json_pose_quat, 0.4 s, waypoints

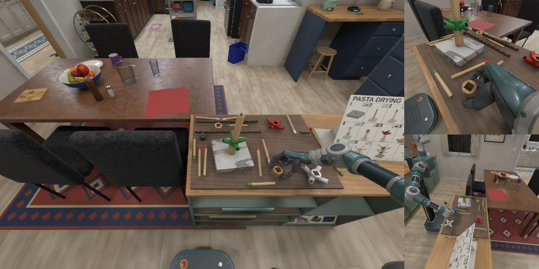R 448 -341 40, -31 47 -83, 84 55 0, 37, tips 16 11 124, 15 83 126, 7 44 74, -10 40 66, -21 39 60. Base. Head 0 50. Camera 130 -6 668, 64 0 -77, 0 -100 0
{"arm": {"position": [0.448, -0.341, 0.040], "rotation": [0.261, -0.455, -0.840, -0.139], "gripper": 0.037, "thumb": [0.016, 0.011, 0.124], "index": [0.015, 0.083, 0.126], "middle": [0.007, 0.044, 0.074], "ring": [-0.010, 0.040, 0.066], "little": [-0.021, 0.039, 0.060]}, "base": [0.000, 0.000, 0.000], "head": [-0.001, 0.873]}

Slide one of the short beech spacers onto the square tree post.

{"arm": {"position": [0.447, -0.341, 0.040], "rotation": [0.260, -0.455, -0.840, -0.139], "gripper": 0.030, "thumb": [0.016, 0.016, 0.124], "index": [0.015, 0.078, 0.126]}, "head": [-0.003, 0.872]}
